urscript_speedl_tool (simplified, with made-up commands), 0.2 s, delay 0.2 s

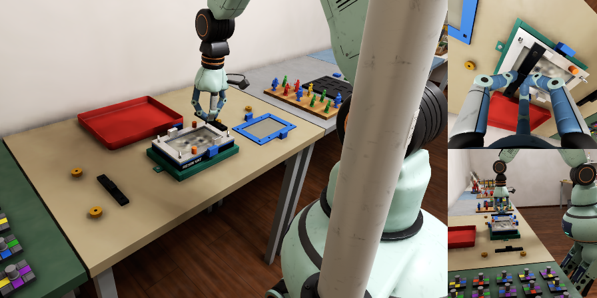R -10 404 773, 0 100 0, -72 0 -70, 7, tips 0 -17 145, 5 8 142, -6 8 142. Base. Camera 509, 4 55 83, 100 -8 0

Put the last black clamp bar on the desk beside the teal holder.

speedl(in_tool([0.002, 0.239, -0.001, 0.02, 0.04, -0.05]), a=5)
rq_move(237)
set_thumb([0.000, 0.000, 0.000])
set_index([0.000, 0.000, 0.000])
set_middle([0.000, 0.000, 0.000])
set_base([0.000, 0.000, 0.00])
